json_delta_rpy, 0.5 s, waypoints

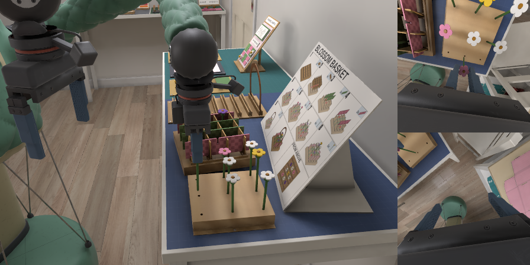R 645 -362 266, 0 0 -100, 0 -100 0, 110. L 815 -187 140, 0 0 -100, 35 -94 0, 22. Camera 985 -756 516, -24 84 -48, 96 26 -3

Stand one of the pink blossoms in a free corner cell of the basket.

{"right": {"position": {"x": -0.1, "y": 0.0, "z": 0.2}}, "left": {"position": {"x": -91.5, "y": 112.4, "z": 57.7}, "rotation": {"roll": 0.0, "pitch": 0.1, "yaw": 3.4}}}
